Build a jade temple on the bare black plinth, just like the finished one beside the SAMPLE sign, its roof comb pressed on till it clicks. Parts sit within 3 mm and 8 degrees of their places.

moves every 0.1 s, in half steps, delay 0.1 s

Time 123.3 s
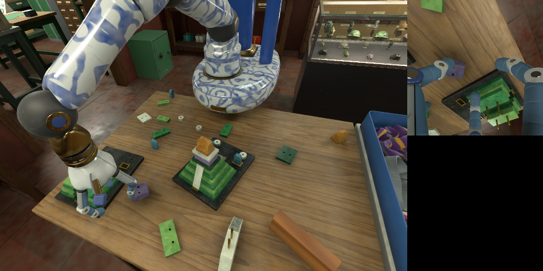C543 R439604309500600500400500491068t500458647i536521647m463521646e480507371

R603534439500470500500
R596536444500472500500
R582534451500476500500
R562530463500482500500
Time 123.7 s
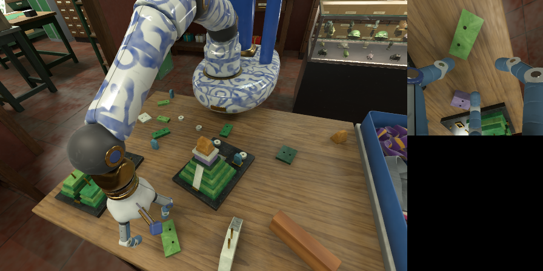C543 R460611297500600500404500471068t500458647i536521647m463521646e490513364

R540522477498488499500
R519512489
hold
R500500500500500500500
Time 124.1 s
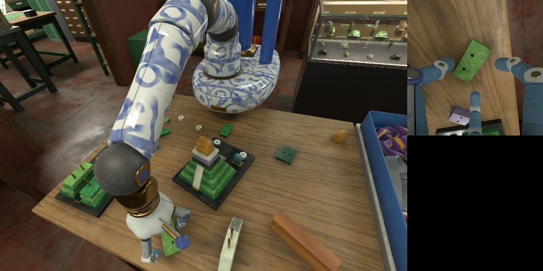C543 R467615292500600500407500464068t500458647i536521647m463521646e494518361

hold
hold
R497514501
R497528501
R498534499499502497500
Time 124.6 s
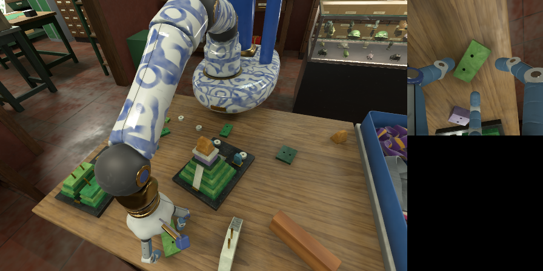C543 R467616293500600500407500464068t500458647i536521647m463521646e493519361

R500530500
R500522500500500500500
R500518500t500503500i498499500m502499500
R500510500t500505500i496498500m504497500
